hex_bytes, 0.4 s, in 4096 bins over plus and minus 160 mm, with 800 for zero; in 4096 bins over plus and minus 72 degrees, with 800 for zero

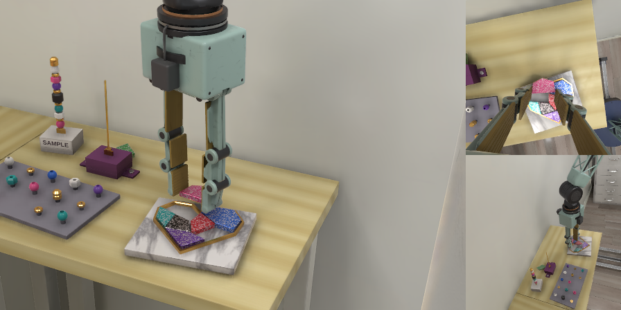R -40 498 834, 1 100 0, 75 -1 -66, 55. Camera 560, 1 47 88, 100 -3 0

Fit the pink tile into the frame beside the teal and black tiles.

6CA7838237F87F88CCBD9
